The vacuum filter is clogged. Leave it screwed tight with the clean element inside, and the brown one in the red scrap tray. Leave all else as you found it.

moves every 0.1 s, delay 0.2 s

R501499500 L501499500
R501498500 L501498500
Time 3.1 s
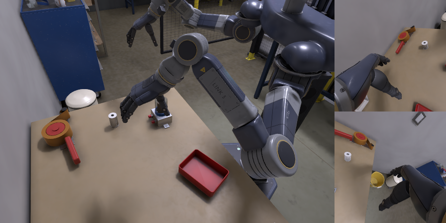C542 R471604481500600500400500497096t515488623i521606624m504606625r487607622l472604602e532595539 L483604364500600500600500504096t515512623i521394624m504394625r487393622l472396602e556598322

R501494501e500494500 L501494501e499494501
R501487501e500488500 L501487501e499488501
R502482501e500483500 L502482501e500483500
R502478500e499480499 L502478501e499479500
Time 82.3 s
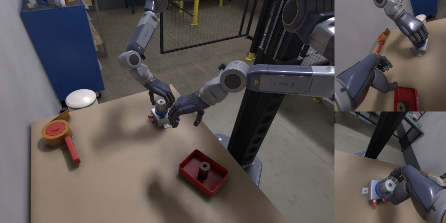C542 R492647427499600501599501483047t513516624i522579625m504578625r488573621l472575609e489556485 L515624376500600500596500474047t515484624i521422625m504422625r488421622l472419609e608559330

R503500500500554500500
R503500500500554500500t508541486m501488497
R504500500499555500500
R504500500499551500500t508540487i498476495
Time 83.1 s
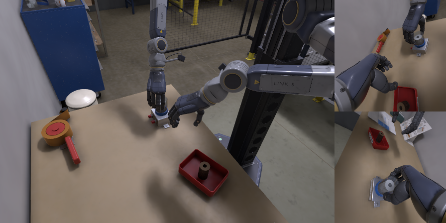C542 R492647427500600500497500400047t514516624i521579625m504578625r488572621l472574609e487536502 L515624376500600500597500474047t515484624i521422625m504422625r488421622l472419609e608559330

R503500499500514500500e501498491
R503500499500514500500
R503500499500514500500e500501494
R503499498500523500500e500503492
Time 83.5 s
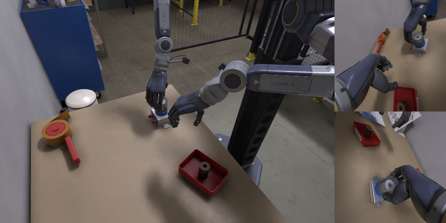C542 R492647427500600500475500403047t515516625i520580625m504578625r488572621l472574609e487532496 L515624376500600500596500474047t515484624i521422625m504422625r488421622l472419609e608559330

R503500497499539500500e498518494
R503500498499550500500m500489498e496541503
R503500499500553500500e497562511
R502500499501554500500
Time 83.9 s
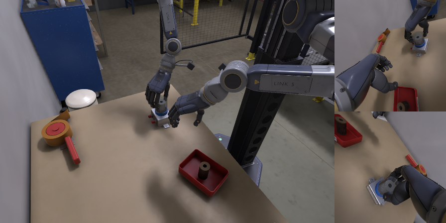C542 R492647427500600499435499424047t514515624i520579625m504577625r488573621l472574609e487535494 L515624376500600500597500474047t515484624i521422625m504422625r488421622l472419609e608559330

R502500499501555500500t508539488
R502500499500554500500t507538488e511536469
R502500499500554500500i500476495
R502500500500554500500t507537488e515525467
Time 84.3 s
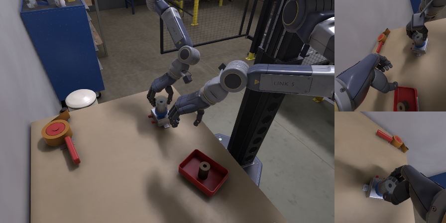C542 R492647427500600500400500494047t514516624i520579625m503577625r488572621l472574609e488558492 L515624376500600500597500474047t515484624i521422625m504422625r488421622l472419609e608559330

R501500500500554500500e515518469
R502500500500542500500
R501500500500521500500
R501500500
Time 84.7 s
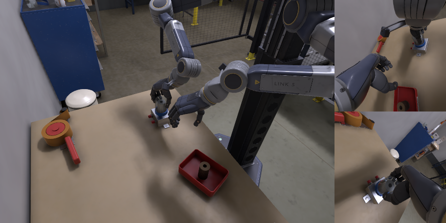C542 R492647427500600500425500566047t516516624i520580625m503578625r488572621l472574609e493568480 L515624376500600500597500474047t515484624i521422625m504422625r488421622l472419609e608559330

Rt504537488i500474494
hold
Rt501520496i500487498m501494499
Rt499500500i499500500m500499500
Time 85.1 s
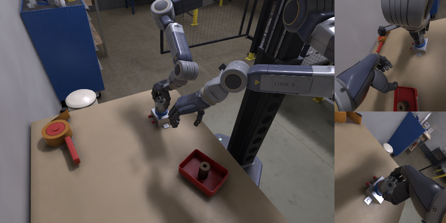C542 R493647427500600500432500573047t517517624i521581625m503578625r488572621l472574609e495570477 L515624376500600500597500474047t515484624i521422625m504422625r488421622l472419609e608559330

R500500500500499500500t500498500i499501500m500501500r500502500l500502500
Rt500497500i500502500m500502500r500503500l500503500
R501500500499487500500t501497500i500503500m500504500r500505500l500505500
R501500501499466500500t500491500i501507500m500507500r500510500l500512500e490486513
R500499501500451500500t499493500m501507500r500509500l500510500
R500499502500447500500t499496500i501503500m501504500e485472526
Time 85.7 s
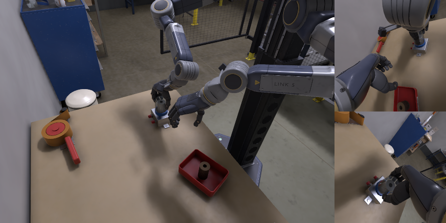C542 R493647427500600500426500567054t516514624i520584625m503581626r488575621l472577609e495570478 L515624376500600500597500474047t515484624i521422625m504422625r488421622l472419609e608559330

R501499502500447500500t499501500i500498500m501499500r500503500
R501499502500447500500i500495500e489471532
R501500502500447499500
R501500501500447499500
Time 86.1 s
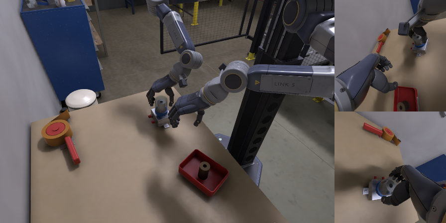C542 R492647427500600500400500497065t516507624i521589625m503587626r487584621l472587609e489559489 L515624376500600500597500474047t515484624i521422625m504422625r488421622l472419609e608559330

R501499501499447500500e497469528
R500499501499447500500
R499499501499447500500
R499498500499447499500
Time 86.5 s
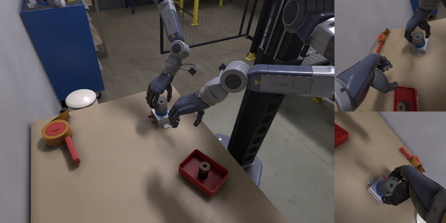C542 R493647427500600501433501426061t515509624i521584625m504585626r487585621l472587609e486546502 L515624376500600500597500474047t515484624i521422625m504422625r488421622l472419609e608559330

R499498500499447499500
R499498499499447499500e502493478
R500498499499447500500e499513487
R500499500500447500500e498528494
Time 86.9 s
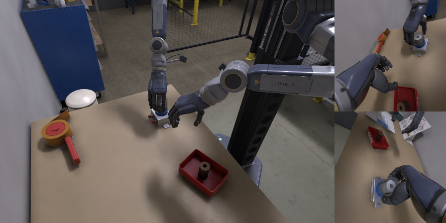C542 R493647427500600500507500400061t515509624i521584625m504585626r487585621l472587609e487534499 L515624376500600500597500474047t515484624i521422625m504422625r488421622l472419609e608559330

R499500500500447500500e498539490
R499500500500447500500e502542482 Le498499500
R499500500501448500500e506536467
R500500500501448500500e511528459
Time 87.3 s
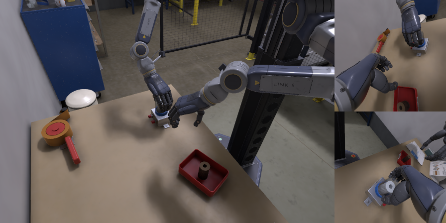C542 R493647427499600499578500437061t515509624i521584625m504585626r487585621l472587609e486544495 L515624376500600500597500474047t515484624i521422625m504422625r488421622l472419609e608560330

R501499499500447500500
R502499499500447500500
R502500498500447500500
R502499498500447500500e519504463
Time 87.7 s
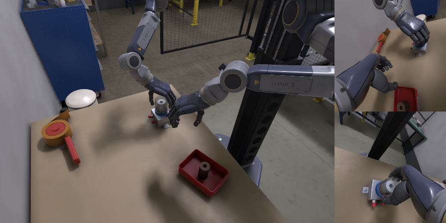C542 R492647428500600500599500512061t515509624i521584625m504585626r487585621l472587609e490555480 L515624376500600500597500474047t515484624i521422625m504422625r488421622l472419609e608559330

R502499499500459500500t500508500i500492500m500491500r500492500l500491500
R502500499500481500500t500512500i500488500m500488500r500488500l500487500
R501500500i500489500m500488500r500489500
R501500501500501500500t500507499i500498499m500501499r500498500l500499500
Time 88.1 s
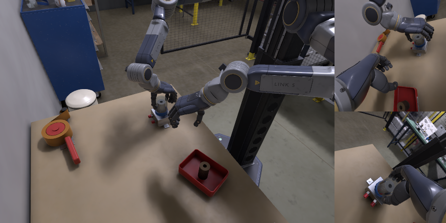C542 R492647427500600500566500575058t515510625i521583626m504583626r487584621l472585609e497556465 L515624375500600500597500474047t515484624i521422625m504422625r488421622l472419609e608559330

R501500500t501524496i500491498m501498498
Rt503539489i499483496m501494497
Rt503541488i499479496m501490497
Rt503542486i499474494m500486496r500497500l500498500
